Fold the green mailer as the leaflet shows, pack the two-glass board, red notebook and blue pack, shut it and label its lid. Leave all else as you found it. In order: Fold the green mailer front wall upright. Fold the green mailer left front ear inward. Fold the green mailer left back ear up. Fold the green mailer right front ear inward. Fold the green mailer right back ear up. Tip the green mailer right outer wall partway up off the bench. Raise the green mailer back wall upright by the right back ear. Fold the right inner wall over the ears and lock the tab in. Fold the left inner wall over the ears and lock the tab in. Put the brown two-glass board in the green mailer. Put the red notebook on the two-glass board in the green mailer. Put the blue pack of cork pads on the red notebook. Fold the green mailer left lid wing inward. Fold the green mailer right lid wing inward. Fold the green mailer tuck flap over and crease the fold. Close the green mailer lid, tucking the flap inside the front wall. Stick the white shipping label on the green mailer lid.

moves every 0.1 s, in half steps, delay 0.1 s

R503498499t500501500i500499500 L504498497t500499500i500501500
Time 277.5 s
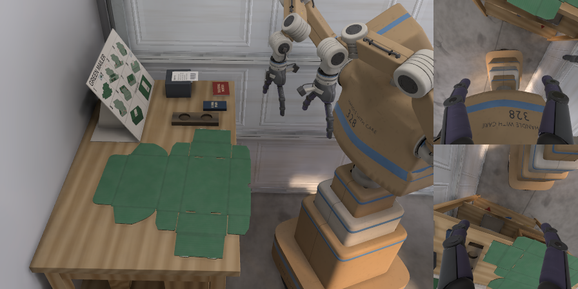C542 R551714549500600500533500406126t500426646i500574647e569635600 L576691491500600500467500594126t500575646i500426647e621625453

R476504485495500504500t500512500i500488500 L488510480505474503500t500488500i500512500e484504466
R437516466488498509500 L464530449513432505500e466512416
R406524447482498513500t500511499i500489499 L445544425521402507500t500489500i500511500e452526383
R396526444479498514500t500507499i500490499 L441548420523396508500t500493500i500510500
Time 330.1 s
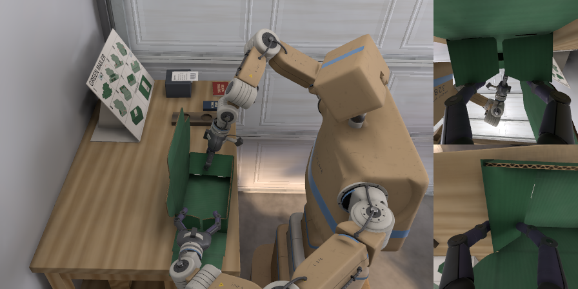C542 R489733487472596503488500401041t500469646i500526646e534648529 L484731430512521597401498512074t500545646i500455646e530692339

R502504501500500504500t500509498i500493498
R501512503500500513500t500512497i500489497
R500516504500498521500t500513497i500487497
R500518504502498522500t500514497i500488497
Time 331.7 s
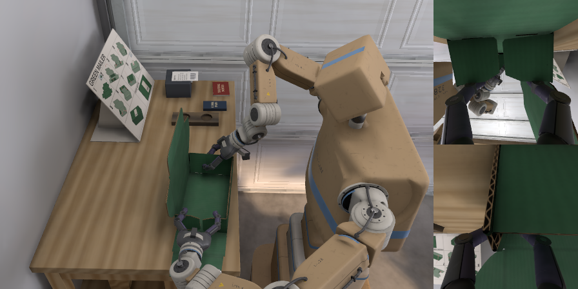C542 R488739491432573507489499401013t500483643i500513643e533650524 L484731430512521597401499512073t500545646i500455646e530692339

R501500507
R501500507501500503500
hold
Lt500500501
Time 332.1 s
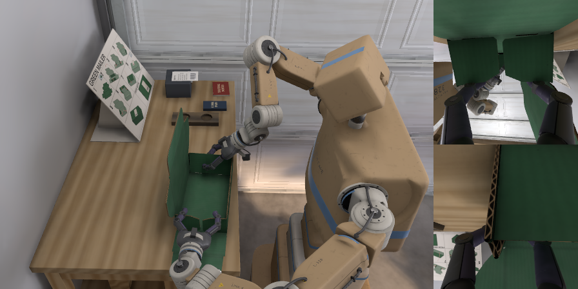C542 R488739491431572507490499401013t500484643i500514644e533650523 L484731430512521597401499512073t500545645i500456646e530692339

Li500501501
Rt500515494i500477489
R501498507501502503500t500516493i500476488
R502498508t500518492i500474487
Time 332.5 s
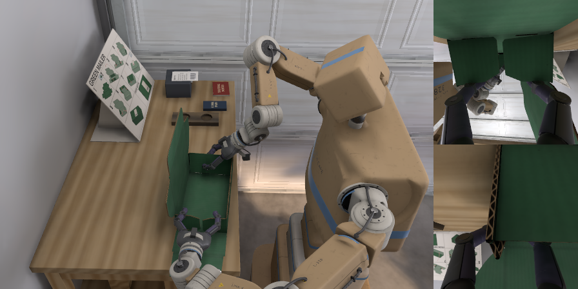C542 R488738491430571507490499401013t500484643i500514644e533650522 L484731430512521597401499512074t500546646i500455647e530692339

R502498508501502503500
R502498508500502504500
R502496508e505492487
R502496508501500503500e507490488
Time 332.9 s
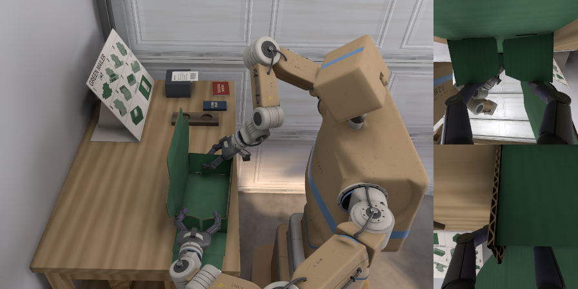C542 R488738491429570507489499401012t500485643i500514644e533650521 L484731430512521597401499512074t500546646i500455647e530692339

Li500502500
hold
R501498507502502501500
hold
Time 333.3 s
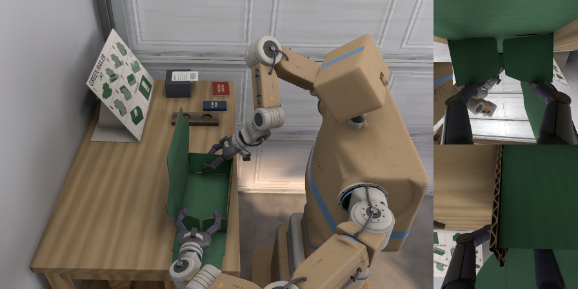C542 R488738492428569507489499401012t500485643i500514644e534649520 L484731430512521597401499512074t500546646i500455647e530692339

hold
hold
R502502505499500506500t500514494i500477489
R503506504499498511500t500512496i500479492
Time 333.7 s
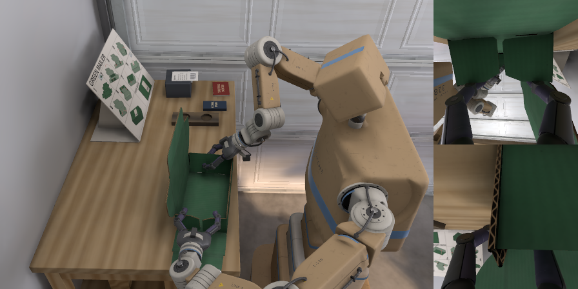C542 R488739492427568507490499401012t500485643i500514644e533649519 L484731430512521597401499512074t500546646i500455647e530692339

R504510502500498513500t500510497i500481493 Li500501499
R504514502500498513500i500483494
R504518502500498513500t500510496i500484494 Lt500499500
R502522501499498511500t500510496i500486494
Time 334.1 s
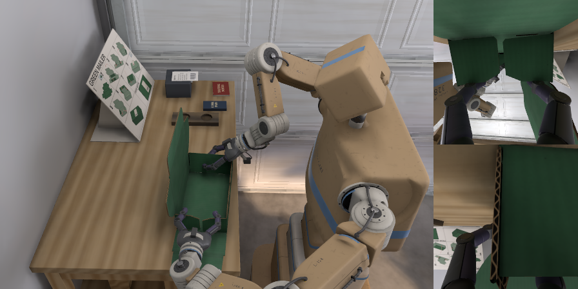C542 R488739492421560505492498400012t500484644i500513644e533652513 L484731430512521597401499512073t500546646i500456646e530692339

R503524499499500506500t500509496i500487495 Li500500501
R503522499t500509497
R503522499500502500500 Li500500501
hold
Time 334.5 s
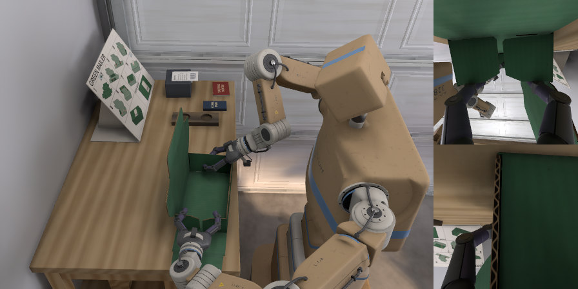C542 R488741491420559506492498400009t500483644i500509643e532654511 L484731430512521597401499512074t500546646i500455647e530692339

R502518501
Ri500493497
hold
hold
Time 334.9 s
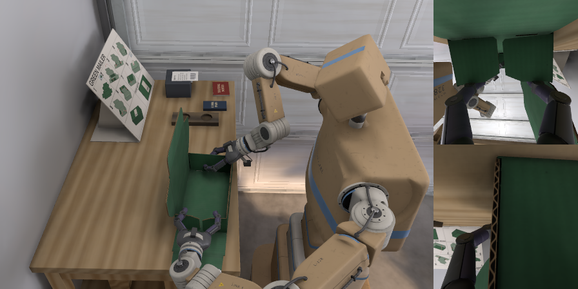C542 R488741491421561506492498400008t500483645i500507642e532654512 L484731430512521597401499512074t500546646i500455647e530692339

R500518500501502507500
R500520500502504508500e490538467
R500522500502506508500e488546468
R500524500502506508500e490542467
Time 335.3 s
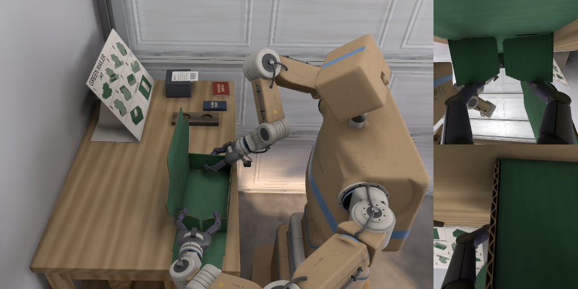C542 R488742491421561508490500401005t500483645i500505642e531655512 L484731430512521597401499512074t500546646i500455647e530692339

R500524500502506508500e494540460
hold
R497522501
R499520502t500510496i500497499
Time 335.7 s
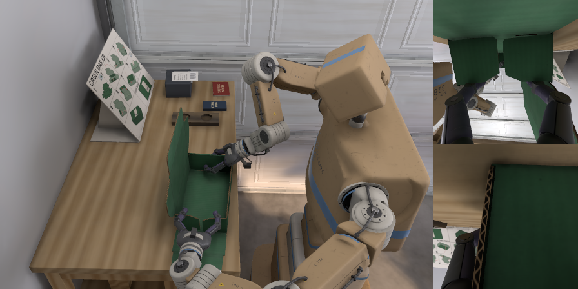C542 R488743491422562512487502401005t500482645i500504641e531657510 L484731430512521597401499512074t500546646i500455647e530692339

R499520502499500511500
hold
Li500500499
hold
